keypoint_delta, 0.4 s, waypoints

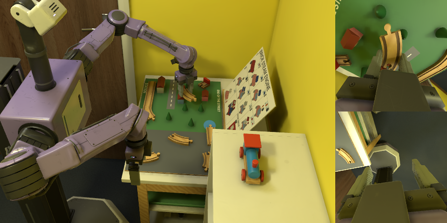R -99 890 756, 0 100 0, -11 0 -99, 94. L 78 1062 1374, 1 100 1, -89 1 -45, 40. Base. Camera 1882, 0 65 76, 100 1 0

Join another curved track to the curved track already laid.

R500500500500500500500500500 L384503384523500487472501512 B500500500
